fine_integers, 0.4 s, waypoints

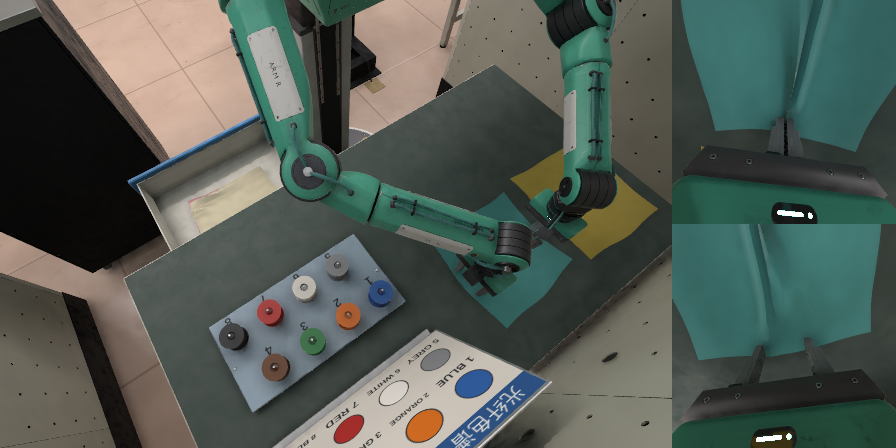R 698 -113 822, 0 0 -100, 100 0 0, 58. L 699 101 814, 0 0 -100, -100 0 0, 2. Base. Camera 717 -482 1610, -36 22 -91, 56 83 -2
69824,-11321,82178,-22187,-22232,-86,5824,69905,10062,81362,-22181,22173,-14,242,0,0,0

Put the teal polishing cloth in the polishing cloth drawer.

69837,-11328,81873,-22198,-22241,-148,4934,69891,10130,81150,-22193,22167,-8,311,11,9,-1
